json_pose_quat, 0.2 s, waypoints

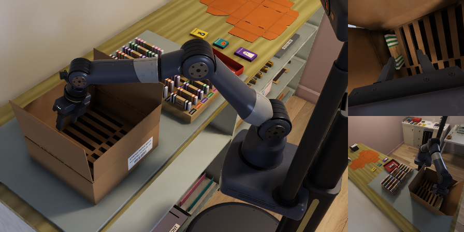R 679 276 178, 29 10 -95, -25 -95 -17, 51. Base. Camera 66 1012 1121, 23 -68 -70, -93 -37 6
{"arm": {"position": [0.679, 0.276, 0.178], "rotation": [0.069, -0.978, 0.136, -0.140], "gripper": 0.051}, "base": [0.000, 0.000, 0.000]}

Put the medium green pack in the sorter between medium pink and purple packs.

{"arm": {"position": [0.687, 0.309, 0.143], "rotation": [0.074, -0.978, 0.132, -0.143]}}
